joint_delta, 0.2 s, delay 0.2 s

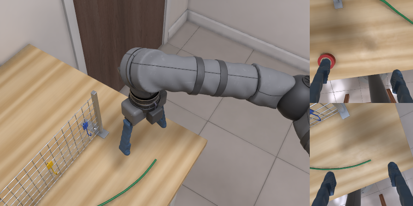R joints 84 32 -74 87 129 -126 96, 586 -160 153, 0 1 -100, 4 -100 -1, 108. L joints 88 54 -79 121 136 -122 109, 437 226 165, 0 0 -100, 0 -100 0, 124. Camera 251 113 891, 43 -40 -81, -64 -77 4

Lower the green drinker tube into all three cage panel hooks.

R392541611565424538201421
